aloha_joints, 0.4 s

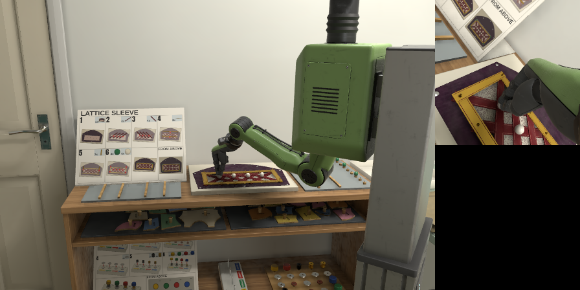R joints 14 16 103 -80 24, 552 -285 52, 4 -2 -100, 92 -39 5, 0, tips 15 41 124, 23 48 125, 6 49 123, -10 40 63. Torso joints 750. Base. Camera -213 866 548, 54 -80 -27, -83 -56 0
[0.239, 0.278, 1.793, -1.398, 0.425, 0.00, 0.015, 0.041, 0.124, 0.023, 0.048, 0.125, 0.006, 0.049, 0.123, -0.010, 0.040, 0.063, 0.750, 0.000, 0.000, 0.000]

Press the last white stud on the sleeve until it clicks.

[0.220, 0.279, 1.746, -1.344, 0.430, 0.00, 0.017, 0.056, 0.118, 0.022, 0.043, 0.122, 0.006, 0.046, 0.122, -0.010, 0.040, 0.058, 0.750, 0.000, 0.000, 0.000]
